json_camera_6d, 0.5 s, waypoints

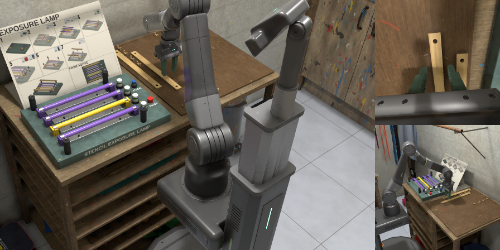R -73 -215 1878, -5 76 65, -78 38 -50, 39. Base. Camera 1135, 5 -76 -65
{"arm": {"position": [-0.073, -0.215, 1.878], "rotation": [0.626, 0.532, -0.570, -0.778, 0.378, -0.502], "gripper": 0.039}, "base": [0.000, 0.000, 0.000]}

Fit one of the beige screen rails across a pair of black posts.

{"arm": {"position": [-0.125, -0.242, 1.939], "rotation": [0.626, 0.532, -0.570, -0.778, 0.379, -0.501], "gripper": 0.039}, "base": [0.000, 0.000, 0.000]}
